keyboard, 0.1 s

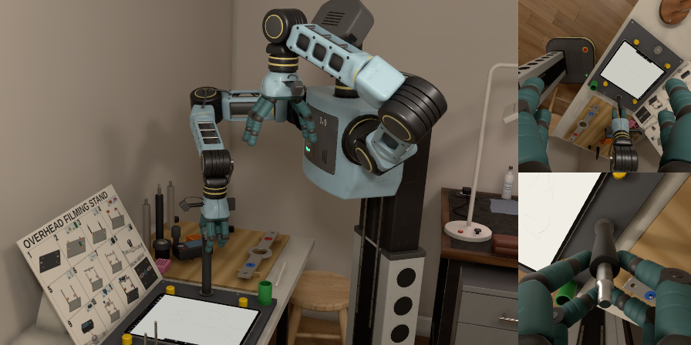R -93 664 1513, 0 100 1, -32 -1 95, 17, tips 19 -17 130, 19 17 130, -19 5 126, -19 -4 126. L 54 308 1260, 0 100 0, -95 0 -31, 112, tips 19 66 131, 19 -66 131, -19 -66 131, -19 66 131. Base. Camera 820, 1 29 96, 100 -4 0

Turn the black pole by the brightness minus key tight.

R> a1 s4 e12 x15
